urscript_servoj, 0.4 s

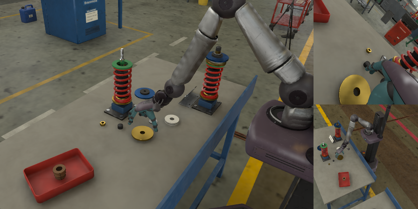R joints -4 51 7 107 12 -16 -17, 565 105 795, 0 0 -100, 98 18 0, 96, tips 15 -13 123, 23 106 124, 6 106 125, -10 40 66, -22 39 60. Torso joints 694. Base. Camera 65 869 1502, 42 -72 -55, -84 -54 7
servoj([-0.0697, 0.8967, 0.1248, 1.8756, 0.2154, -0.2787, -0.2891])
rq_move(0)
set_thumb([0.015, -0.013, 0.123])
set_index([0.023, 0.106, 0.124])
set_middle([0.006, 0.106, 0.125])
set_ring([-0.010, 0.040, 0.066])
set_little([-0.022, 0.039, 0.060])
set_torso([0.694])
set_base([0.000, 0.000, 0.0000])

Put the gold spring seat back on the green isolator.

servoj([-0.0672, 0.9215, 0.1281, 1.8674, 0.2100, -0.2967, -0.2871])
set_ring([-0.010, 0.041, 0.065])
set_little([-0.021, 0.039, 0.060])
